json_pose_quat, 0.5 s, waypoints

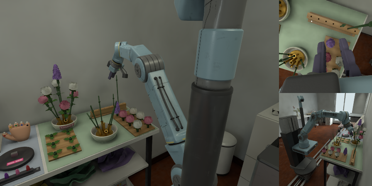R 730 -51 269, 48 17 -86, 45 -89 7, 23. Base. Camera -179 392 534, 76 -55 -35, -59 -81 0
{"arm": {"position": [0.730, -0.051, 0.269], "rotation": [0.028, -0.936, -0.235, -0.261], "gripper": 0.023}, "base": [0.000, 0.000, 0.000]}

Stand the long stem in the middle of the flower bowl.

{"arm": {"position": [0.761, -0.132, 0.231], "rotation": [0.057, -0.924, -0.163, -0.340]}}
